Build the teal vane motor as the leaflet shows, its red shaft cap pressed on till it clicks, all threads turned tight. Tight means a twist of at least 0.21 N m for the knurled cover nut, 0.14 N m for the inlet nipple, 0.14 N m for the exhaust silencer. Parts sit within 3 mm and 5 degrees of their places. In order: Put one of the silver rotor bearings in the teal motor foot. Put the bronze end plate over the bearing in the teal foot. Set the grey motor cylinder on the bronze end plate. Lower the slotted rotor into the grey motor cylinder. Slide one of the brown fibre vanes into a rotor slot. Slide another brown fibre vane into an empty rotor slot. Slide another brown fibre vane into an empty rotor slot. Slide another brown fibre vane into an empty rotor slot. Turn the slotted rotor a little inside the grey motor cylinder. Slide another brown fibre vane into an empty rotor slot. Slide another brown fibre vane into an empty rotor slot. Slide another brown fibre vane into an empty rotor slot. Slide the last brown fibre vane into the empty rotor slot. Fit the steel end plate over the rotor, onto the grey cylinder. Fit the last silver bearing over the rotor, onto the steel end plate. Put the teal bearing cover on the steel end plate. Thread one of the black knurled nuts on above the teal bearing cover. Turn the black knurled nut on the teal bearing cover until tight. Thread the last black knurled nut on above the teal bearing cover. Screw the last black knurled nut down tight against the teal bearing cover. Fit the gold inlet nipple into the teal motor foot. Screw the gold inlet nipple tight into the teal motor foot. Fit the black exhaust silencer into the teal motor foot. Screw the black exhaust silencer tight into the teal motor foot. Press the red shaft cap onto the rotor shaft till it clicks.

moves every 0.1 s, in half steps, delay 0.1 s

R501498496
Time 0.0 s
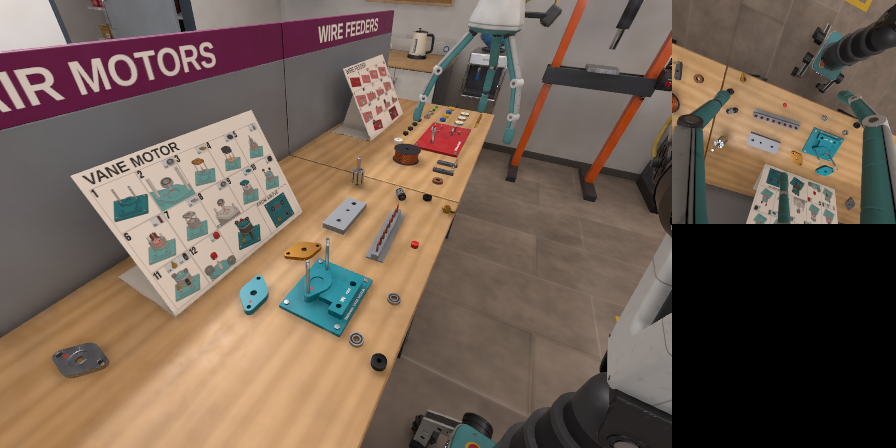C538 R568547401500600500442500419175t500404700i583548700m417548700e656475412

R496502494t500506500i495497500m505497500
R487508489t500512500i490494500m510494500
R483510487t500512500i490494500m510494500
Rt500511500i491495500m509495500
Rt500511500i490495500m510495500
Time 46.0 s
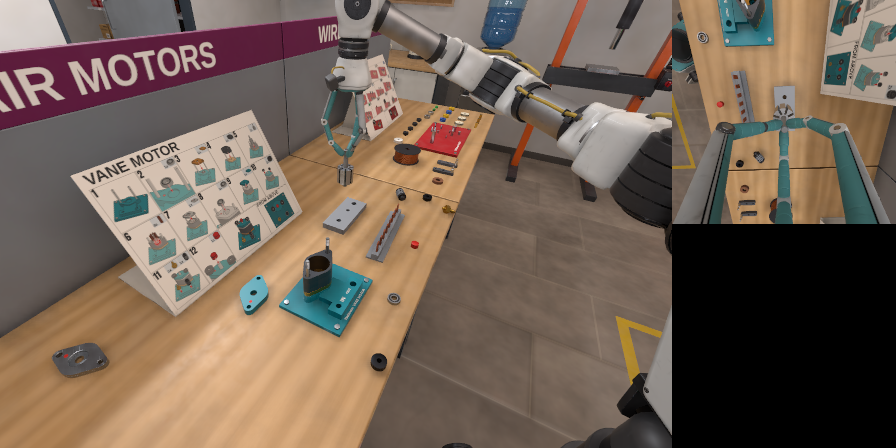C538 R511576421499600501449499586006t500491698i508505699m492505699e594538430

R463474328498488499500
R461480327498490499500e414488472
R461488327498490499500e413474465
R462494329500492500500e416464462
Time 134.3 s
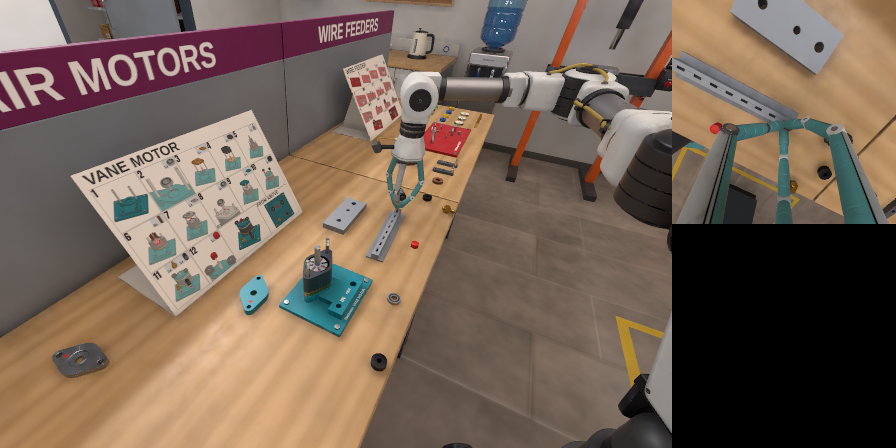C538 R550618432500600500542500591000t500495699i506503699m494503699e639541429

R501492498
R501466498e500506500
R501434496500498500500e496506500
R494408487500490500500e490506503
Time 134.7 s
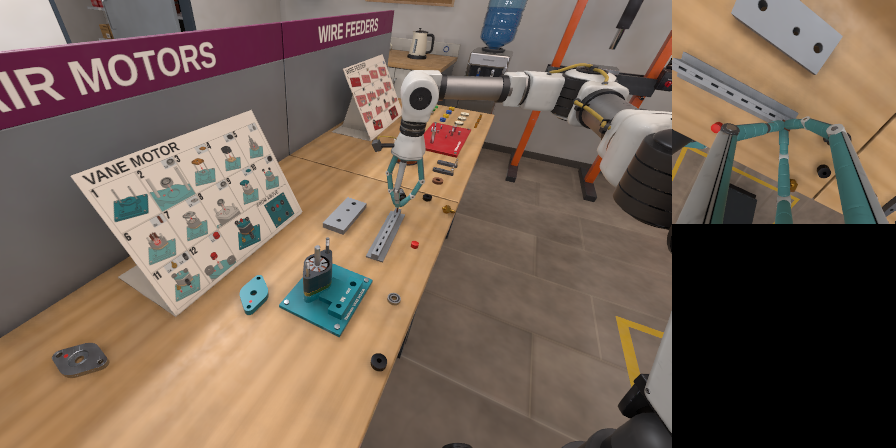C538 R550617433500600500542500591000t500495699i506503699m494503699e639541429

R487396473500476500500e476502506
R463396445500452500500i493498498e448500512
R442400416501428498500
R424412390501402498500
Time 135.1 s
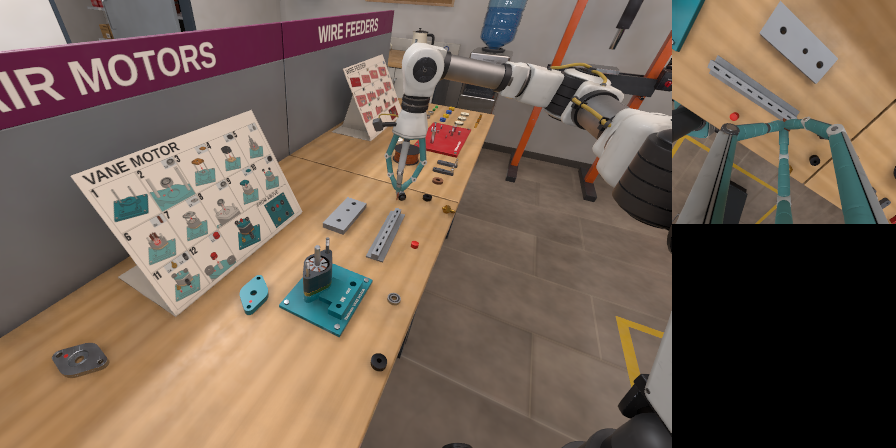C538 R547601428499600500528500596000t500495699i506504699m494503699e637541430

R415424374501382498500
R411438368500366500500
R411448368498356499500
R409458367498350499500
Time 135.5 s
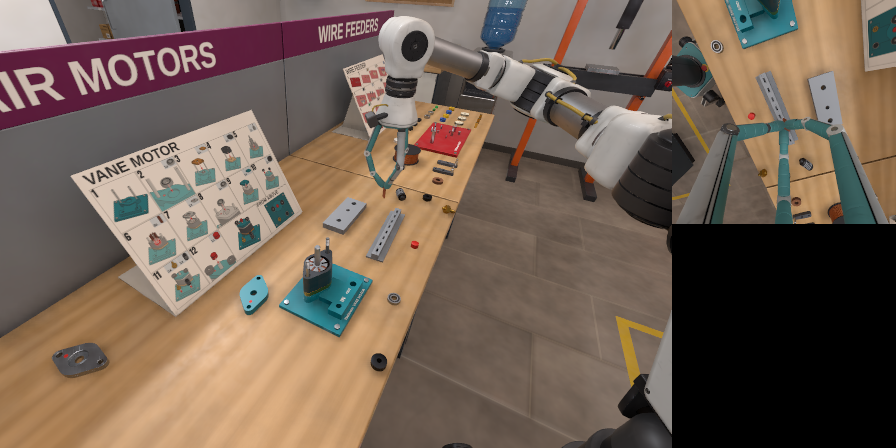C538 R533589409500600500466500594000t500495699i506504699m494504699e618541432

R409466367500348500500e358490486
R408474364500352500500e357486478
R407480362500360500500
R407488362500376500500
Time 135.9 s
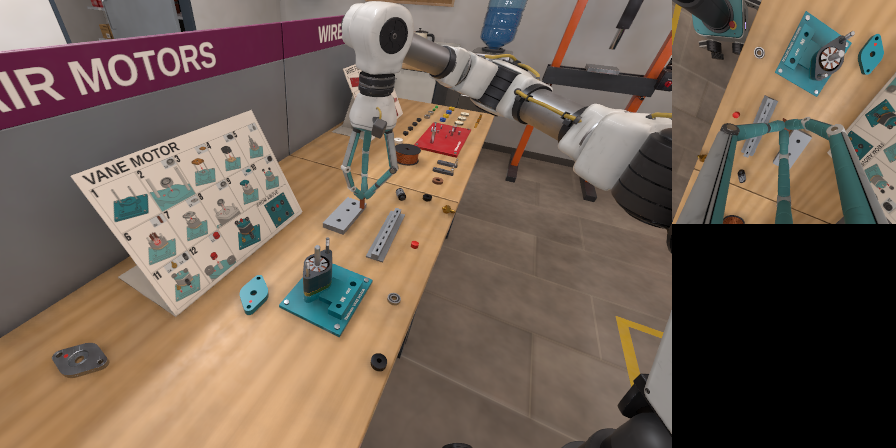C538 R519584389500600500408500539000t500495699i506504699m494503699e595539431

R409496367499394502500
R426508386499418502500
R444520412499440502500
R467546445
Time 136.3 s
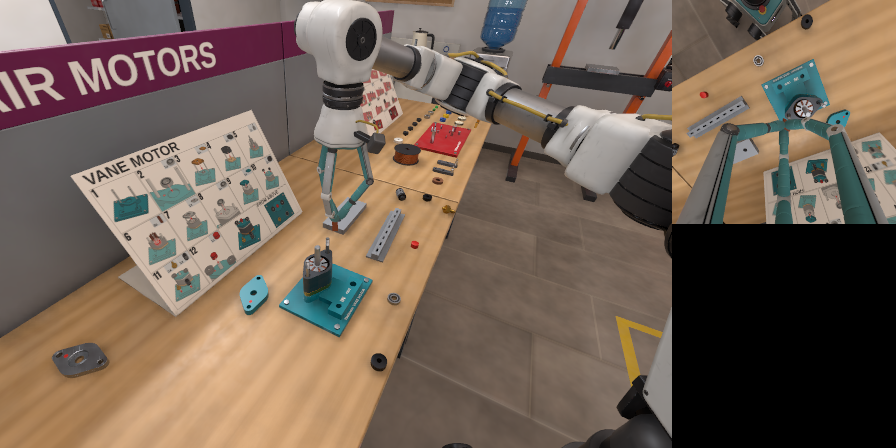C538 R505584369500600500401500484000t500496699i506504699m494503699e572538423

R485568473499482502500t500502500i492496497m508499497
R497576490t500501500
R501564496
R503542499
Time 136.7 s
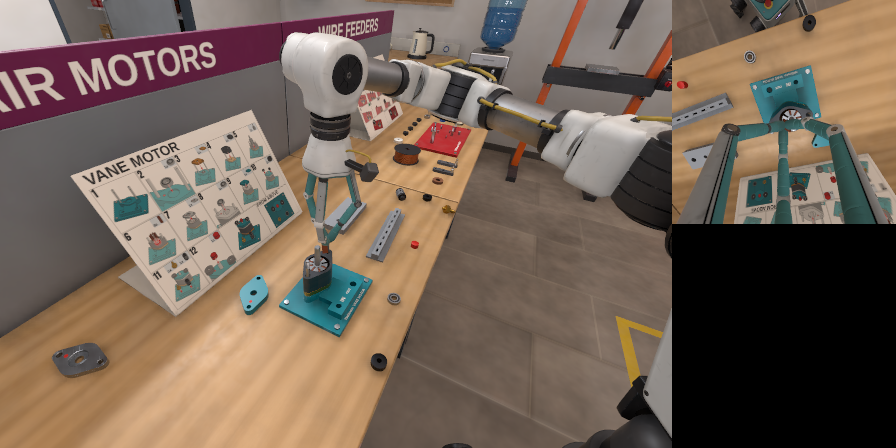C538 R502594364500600500404500473000t500496699i506504699m494502699e567541420

Rm508500498
hold
hold
hold
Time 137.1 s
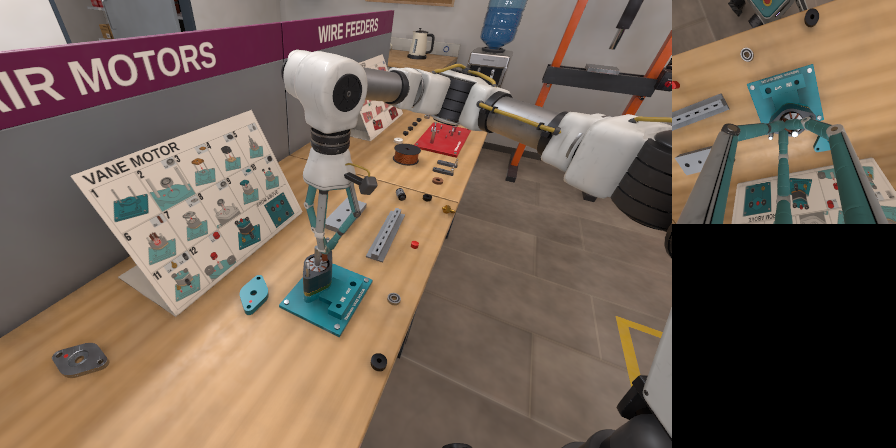C538 R502598364500600500404500473000t500496699i506504699m494503699e568543421

R505498498499498508500m509500497
R510500497499498515500
R511502498499498515500i493496497
R509502499
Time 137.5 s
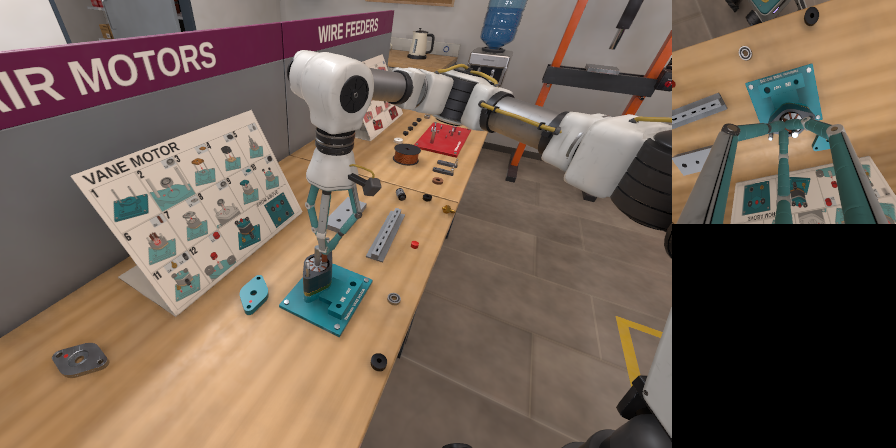C538 R502599364495600500404495472000t500496699i506504699m494503699e570543422

R505504498
R501504496i492497497
R501504496t500501500
R503504499
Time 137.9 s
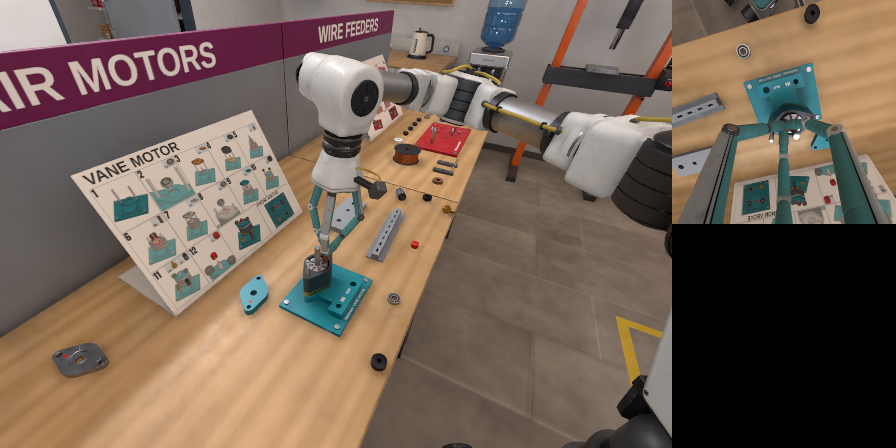C538 R503600364493600499404493472000t500496699i506504699m494503699e572543423

R503504499
hold
hold
hold
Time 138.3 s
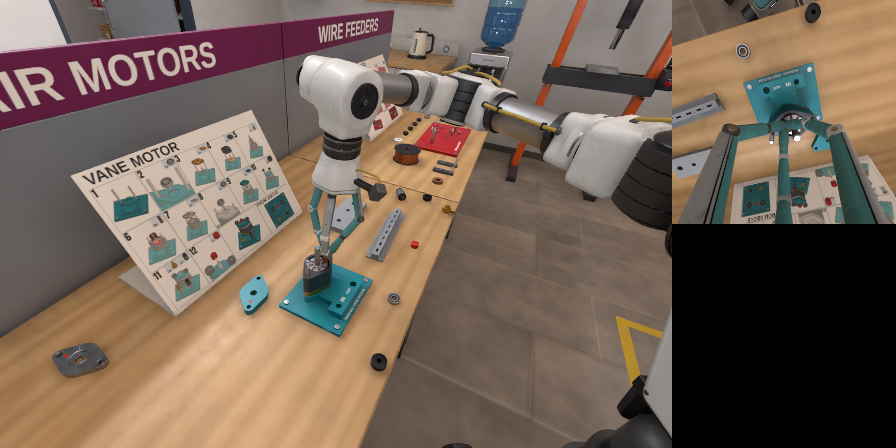C538 R503601364493600499404493472000t500496699i506504699m494503699e572543423

R501504498
R501512498m508500498
R501520498
R500522496e506502502
R500522496m508500497
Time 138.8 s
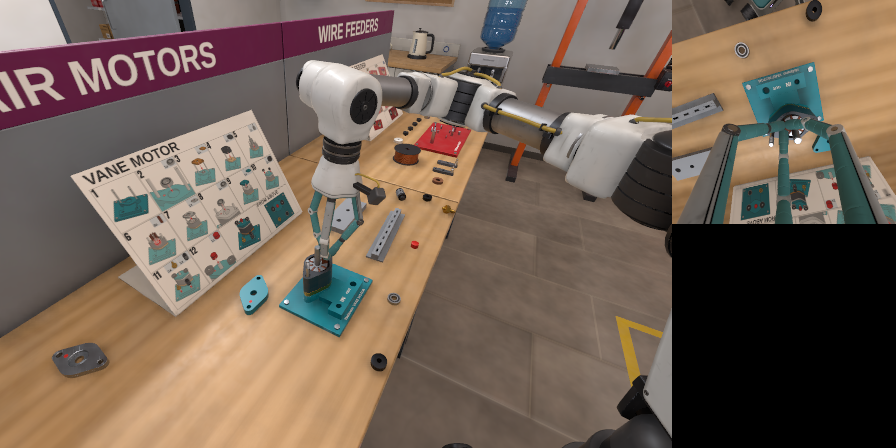C538 R502603364493600499404493472000t500496699i506504699m494503699e572544423

R501520496
R501516498
R503508499i494497497m506500498
Rt500501500i498499499m502500500
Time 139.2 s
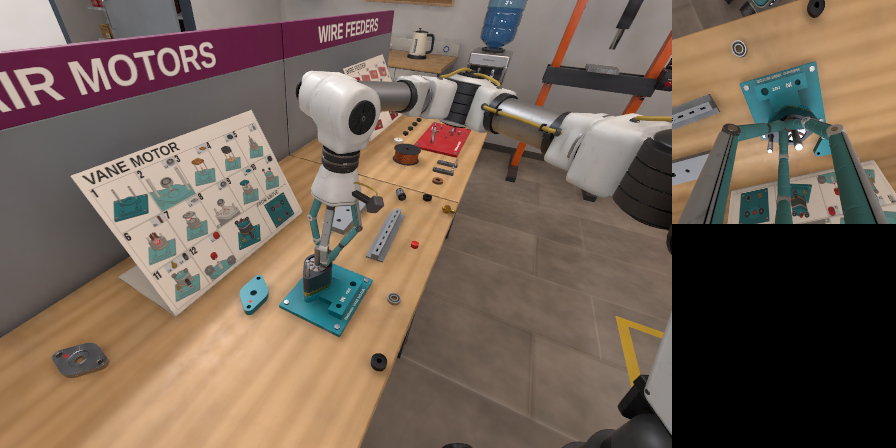C538 R502606364493600499404493472000t500496699i506504699m494503699e573544423

Rt500499500i501500500m499500500
Rt500498500i501501500m499501500
Rt500497500i502501500m499501500
Rt500497500i502501500m498502500
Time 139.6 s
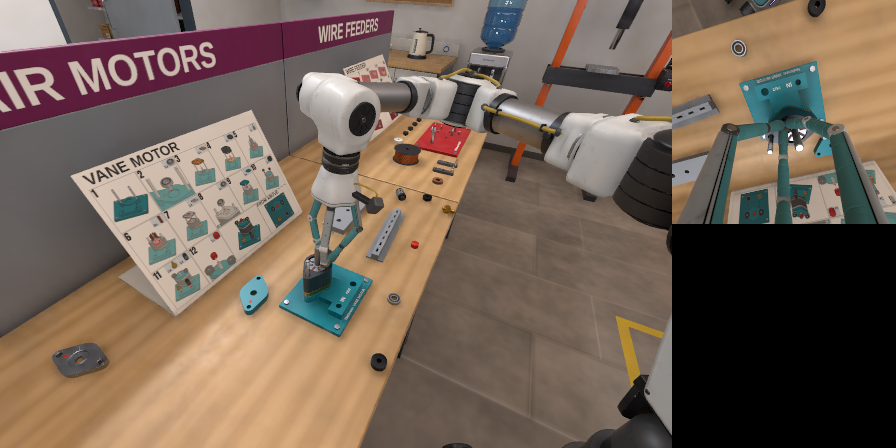C538 R502607364493600499404493472002t500495699i508505699m492503699e573544423

Rt500493500i504503500m495503500
Rt500492500i505503500m494504500
Rm496503500
Rt500497500
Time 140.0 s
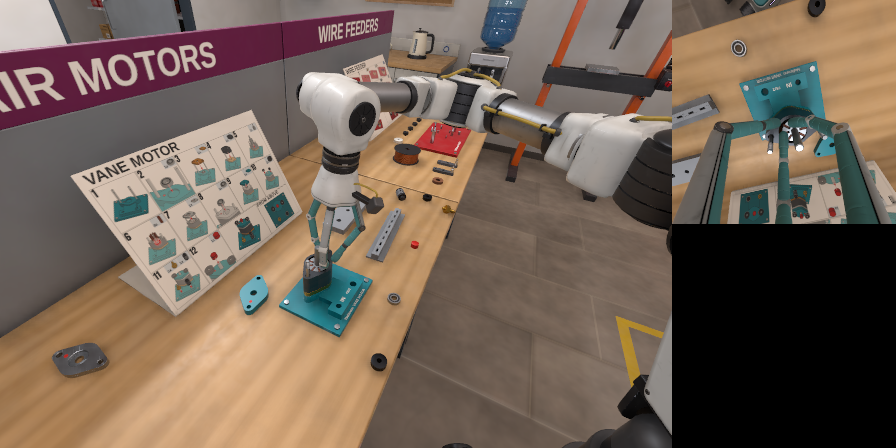C538 R502607364493600499404493472016t500486699i512508699m487507699e573544423

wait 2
R501470496
R501444496
R501424496
R496424499500504500500t500496500i503501500m497502500
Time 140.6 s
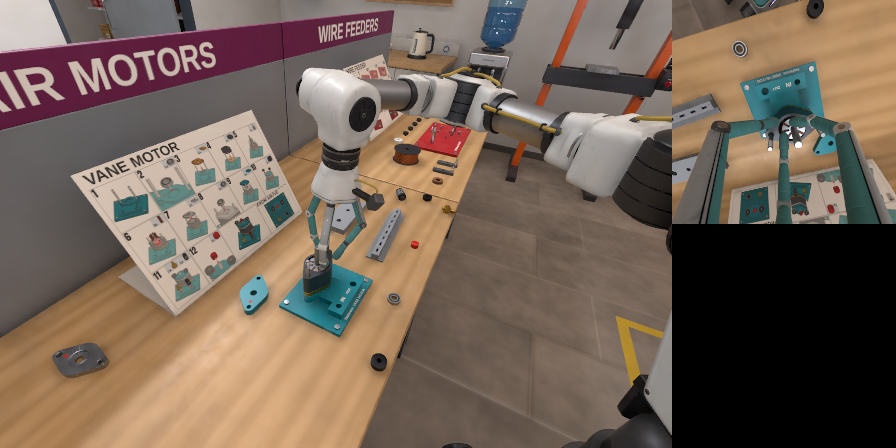C538 R502604364493600499404493472019t500484699i513508699m486508699e573544423

R472436500499526497500t500491500i508504500m492505500
R441450503497552497500t500486500i512507500m488507500
R415472504497584492500t500484500i514508500m486508500
R402492505497608492500t500484500i515509500m485508500e430490458
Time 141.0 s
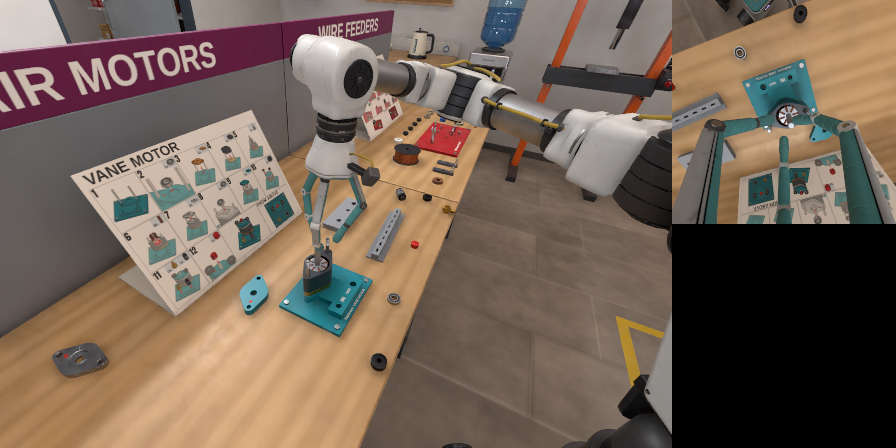C538 R500594364493600499403493478032t500477699i519511699m481511699e569541421

R400510505497622490500t500488500i512507500m488507500
R402522505498622493500m493504500
R417534505500604494500
R437540504501578496500
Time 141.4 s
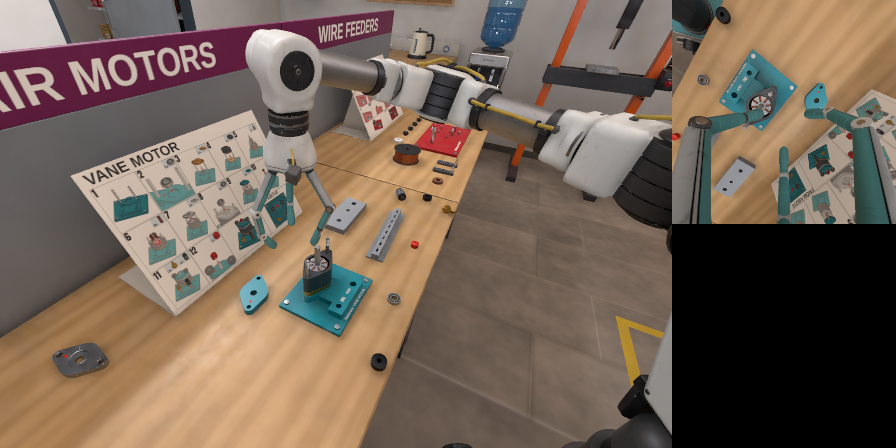C538 R483593365499600499409499541072t500458699i537521699m463521699e557540414

R463530503503548499500
R483516500
hold
hold
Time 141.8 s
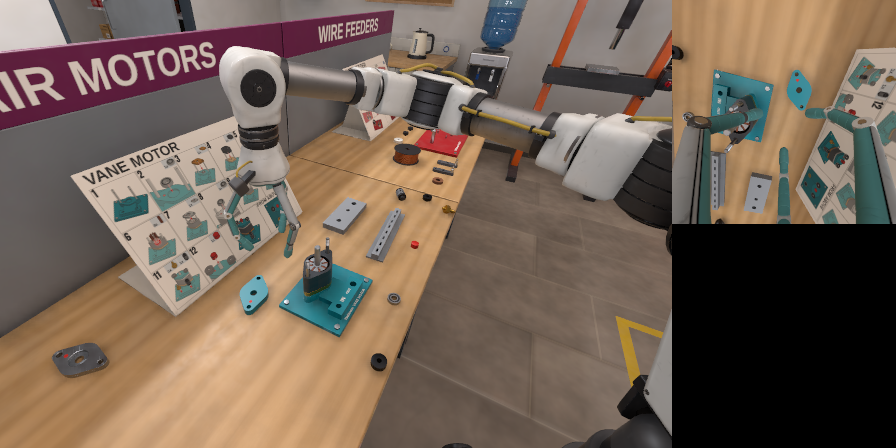C538 R475599366501600500429501570073t500457699i537522699m463521699e551541409

hold
hold
B503501503
B514505510
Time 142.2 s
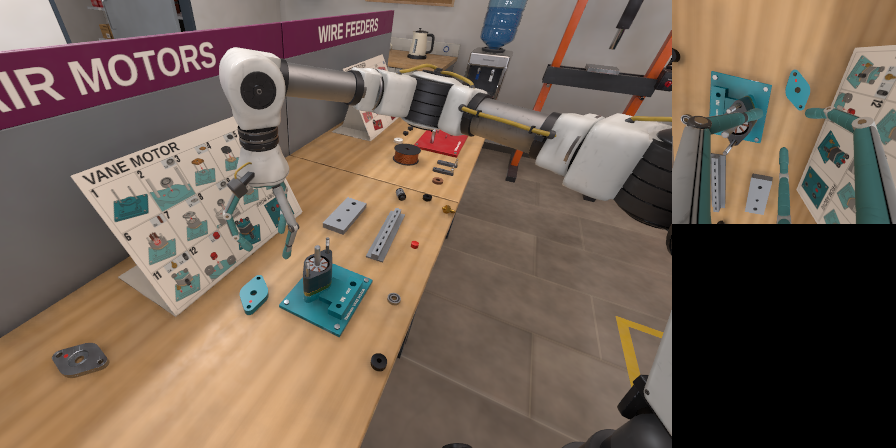C538 R475599366500600500429500571073t500457699i537522699m463521699e551541409

B528510519
R494500493500500500500 B541516528
B550520534
B555522538
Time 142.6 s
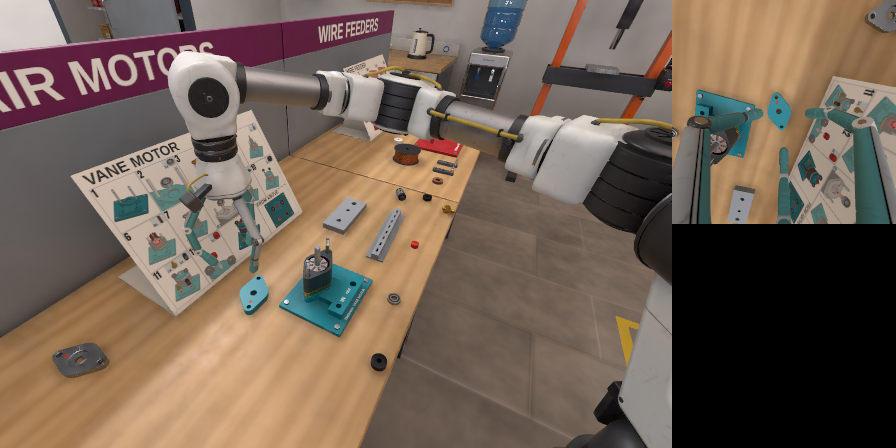C538 R457599354500600500425500566073t500457699i537522699m462521699e534541402

B555521537
B549518534
B538513527
B524508517
